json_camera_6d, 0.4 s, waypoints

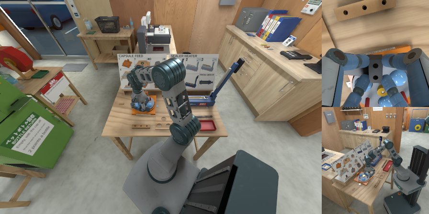R -150 -2 814, -1 64 77, -52 -66 54, 34, tips 0 -26 156, 27 0 157, 0 27 157, -26 0 156. Base. Head -52 50. Camera 741, 0 -64 -77
{"arm": {"position": [-0.150, -0.002, 0.814], "rotation": [-0.852, 0.398, -0.339, -0.523, -0.657, 0.543], "gripper": 0.034, "thumb": [0.000, -0.026, 0.156], "index": [0.027, 0.000, 0.157], "middle": [0.000, 0.027, 0.157], "ring": [-0.026, 0.000, 0.156]}, "base": [0.000, 0.000, 0.000], "head": [-0.902, 0.874]}

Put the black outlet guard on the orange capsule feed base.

{"arm": {"position": [-0.149, -0.075, 0.841], "rotation": [-0.995, 0.074, -0.062, -0.097, -0.762, 0.640], "gripper": 0.020, "thumb": [0.000, -0.018, 0.152], "index": [0.012, 0.000, 0.150], "middle": [0.000, 0.013, 0.151], "ring": [-0.012, 0.000, 0.150]}, "base": [0.000, 0.000, 0.000], "head": [-0.899, 0.873]}
